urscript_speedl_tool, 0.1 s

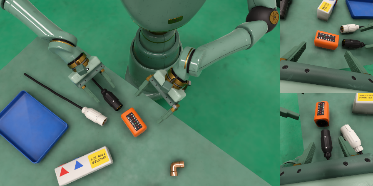R -143 718 271, 52 69 -50, -69 0 -72, 66. L 16 696 209, -59 68 -44, -59 1 81, 108. Camera 792, -2 94 35, 100 2 0

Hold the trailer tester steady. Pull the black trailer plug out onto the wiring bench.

speedl(in_tool([0.077, 0.034, -0.098, 0.00, 0.00, 0.00]), a=5) # right
rq_move(103) # right
speedl(in_tool([0.027, 0.003, -0.159, 0.00, 0.00, 0.00]), a=5) # left
rq_move(3) # left
